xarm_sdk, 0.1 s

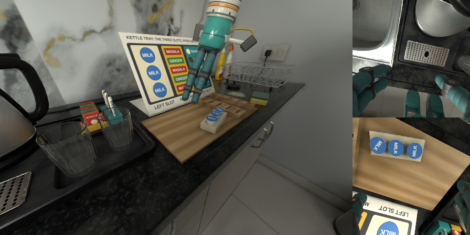R 392 -301 123, 18 9 -98, -47 88 0, 126, tips 0 -75 145, 12 74 147, -12 74 147. L 410 207 219, 1 -1 -100, 19 -98 1, 70, tips 0 44 146, 12 -42 147, -12 -42 147. Base. Head -38 30. Camera 179 -56 213, 68 -53 -50, -62 -79 0
right.set_servo_cartesian([392.4, -301.1, 123.1, -179.9, 11.4, -151.8])
right.set_gripper_position(850)
right.move_thumb(0.0, -74.9, 145.4)
right.move_index(11.5, 74.3, 146.5)
right.move_middle(-11.5, 74.0, 146.6)
left.set_servo_cartesian([410.2, 207.4, 219.0, 179.5, -0.7, 10.8])
left.set_gripper_position(470)
left.move_thumb(0.0, 44.3, 145.7)
left.move_index(11.5, -42.5, 147.0)
left.move_middle(-11.5, -42.5, 146.8)
base.move(0.0, 0.0, 0.0)
head.move(-38.0, 30.0)

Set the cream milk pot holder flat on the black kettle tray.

right.set_servo_cartesian([366.0, -335.2, 94.1, -179.9, 11.4, -159.3])
right.move_index(11.5, 74.1, 146.2)
right.move_middle(-11.5, 73.9, 146.7)
left.set_servo_cartesian([410.1, 207.5, 218.9, 179.5, -0.7, 10.8])
left.set_gripper_position(473)
left.move_thumb(0.0, 44.6, 145.8)
left.move_index(11.5, -42.8, 147.0)
left.move_middle(-11.5, -42.8, 146.8)
base.move(0.0, 0.1, 0.0)
head.move(-37.9, 30.0)
